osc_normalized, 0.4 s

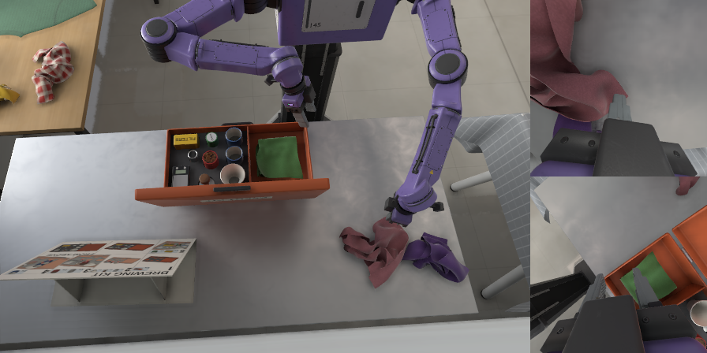R 362 -99 193, 17 35 -92, 90 -44 0, 50. L 653 149 36, 0 0 -100, -94 35 0, 0. Base. Camera 956 -257 1111, -40 2 -92, 7 100 -1

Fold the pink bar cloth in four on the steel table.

[0.000, 0.000, 0.000, 0.000, 0.000, 0.000, -0.07, -0.125, 0.002, 0.002, 0.000, 0.000, 0.000, 0.93, 0.121, 0.000, 0.000]
